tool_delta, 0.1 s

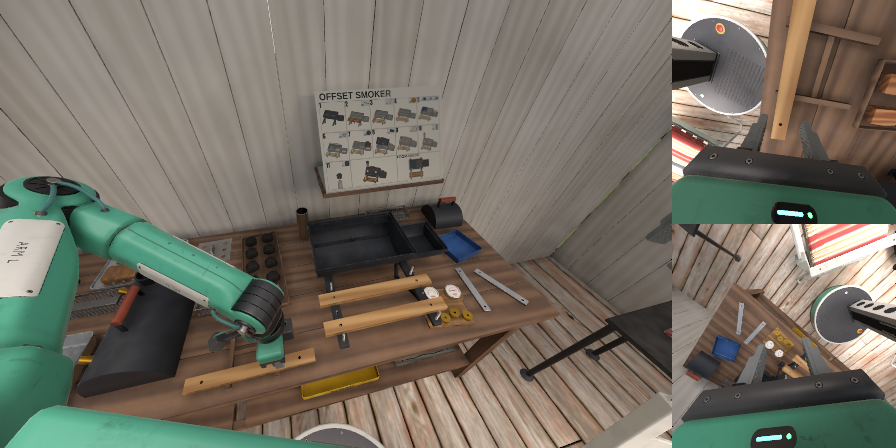R 485 240 219, 1 100 -1, -44 0 -90, 52. L -136 577 204, 0 100 0, -23 0 97, 48. Base. Head 6 41. Camera 677, 0 66 75, 100 0 0

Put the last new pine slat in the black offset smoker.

R500500500 L499501526500501500500 B500500500 E500500
